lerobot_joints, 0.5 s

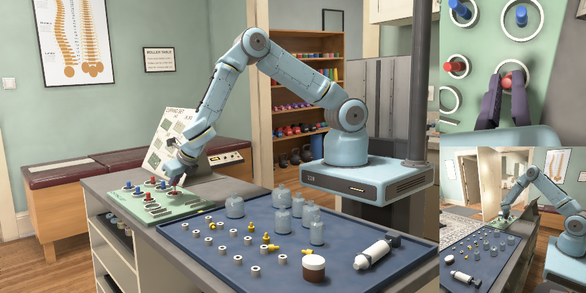R joints 25 49 16 100 -93 46 -70, 616 -229 66, 20 -54 -82, -94 -34 0, 13. Torso joints 520. Base. Camera 1108 763 373, -55 -81 -18, -82 57 -6
{"j1.pos": 24.6, "j2.pos": 48.9, "j3.pos": 16.1, "j4.pos": 99.7, "j5.pos": -92.5, "j6.pos": 46.5, "j7.pos": -69.7, "grip.pos": 18, "t1.pos": 520.4, "forward.pos": 0.0, "left.pos": 0.0, "turn_left.pos": 0.0}

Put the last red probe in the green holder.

{"j1.pos": 24.1, "j2.pos": 50.3, "j3.pos": 15.5, "j4.pos": 99.4, "j5.pos": -93.8, "j6.pos": 45.9, "j7.pos": -67.8, "grip.pos": 17, "t1.pos": 520.4, "forward.pos": 0.1, "left.pos": -0.1, "turn_left.pos": 0.0}
